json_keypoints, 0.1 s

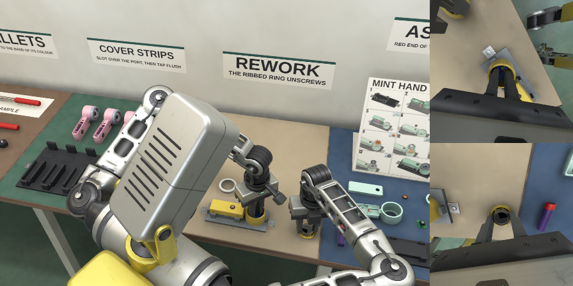R 445 -156 22, 0 0 -100, 67 -74 0, 35. L 391 -16 44, 1 0 -100, -91 41 -1, 13. Base. Camera -225 -417 1004, 55 48 -69, 63 -78 -4
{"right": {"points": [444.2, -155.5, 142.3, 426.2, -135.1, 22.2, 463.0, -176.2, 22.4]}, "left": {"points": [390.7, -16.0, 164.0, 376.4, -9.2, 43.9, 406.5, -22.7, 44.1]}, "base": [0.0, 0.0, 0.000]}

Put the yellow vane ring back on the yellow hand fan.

{"right": {"points": [445.3, -155.2, 156.3, 429.2, -137.1, 36.3, 462.0, -173.6, 36.4]}, "left": {"points": [390.9, -15.4, 155.2, 378.5, -9.3, 35.2, 403.8, -20.8, 35.2]}, "base": [-0.2, 0.0, 0.000]}
